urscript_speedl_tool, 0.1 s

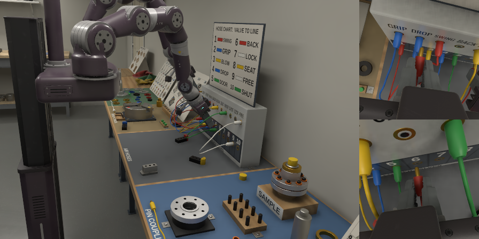R 154 425 1248, 54 82 17, 31 -1 -95, 14. L 89 308 1403, 54 82 19, 34 -1 -94, 14. Base. Camera 550, 1 31 95, 100 -4 0

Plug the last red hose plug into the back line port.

speedl(in_tool([-0.044, -0.005, 0.089, 0.00, 0.00, 0.00]), a=5) # right
rq_move(254) # right
speedl(in_tool([-0.006, -0.007, 0.022, 0.00, 0.00, 0.00]), a=5) # left
rq_move(254) # left
set_base([0.000, 0.000, 0.00])
